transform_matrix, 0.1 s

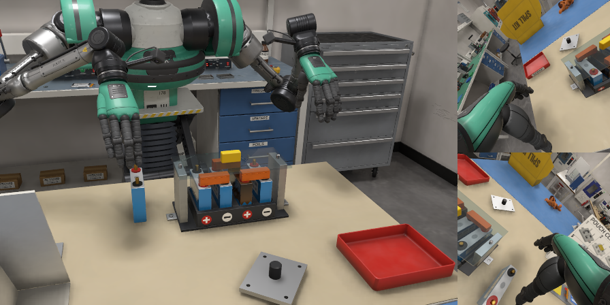R 465 -152 174, 0 0 -100, 100 0 0, 96, tips 15 -12 123, 21 106 124, 4 106 125, -13 107 122, -28 104 102. L 409 311 195, 0 0 -100, -100 0 0, 96, tips 15 12 123, 21 -106 124, 4 -106 125, -13 -107 122, -28 -104 102. Base. Camera 1264 -263 510, -85 35 -40, 37 93 2
right matrix: 0.000 1.000 -0.001 0.465 1.000 0.000 0.000 -0.152 0.000 -0.001 -1.000 0.174; gripper: 0.096; thumb: 0.015 -0.012 0.123; index: 0.021 0.106 0.124; middle: 0.004 0.106 0.125; ring: -0.013 0.107 0.122; little: -0.028 0.104 0.102
left matrix: 0.000 -1.000 -0.001 0.409 -1.000 0.000 0.000 0.311 0.000 0.001 -1.000 0.195; gripper: 0.096; thumb: 0.015 0.012 0.123; index: 0.021 -0.106 0.124; middle: 0.004 -0.106 0.125; ring: -0.013 -0.107 0.122; little: -0.028 -0.104 0.102
base: 0.000 0.000 0.000

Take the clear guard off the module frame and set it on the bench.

right matrix: 0.000 1.000 0.000 0.465 1.000 0.000 0.000 -0.152 0.000 0.000 -1.000 0.174
left matrix: 0.000 -1.000 0.000 0.408 -1.000 0.000 0.000 0.311 0.000 0.000 -1.000 0.195
base: 0.025 -0.006 0.016
